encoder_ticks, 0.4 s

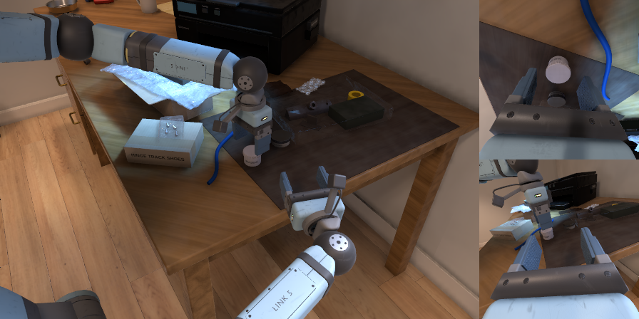R joints 29 -1 -17 63 -73 57 -94, 710 -11 89, 32 94 14, 95 -32 0, 69. L joints 69 26 -83 72 -108 82 -127, 704 183 70, 1 0 -100, -14 99 0, 71. Torso joints 274. Camera 316 -464 627, 37 68 -63, 86 -50 -3
2373,2041,1858,2766,1212,2691,976,69,2833,2345,1108,2864,823,2979,607,71,274

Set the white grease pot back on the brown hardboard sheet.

2373,2041,1858,2766,1212,2691,976,69,2858,2439,1119,3063,748,2943,716,77,274
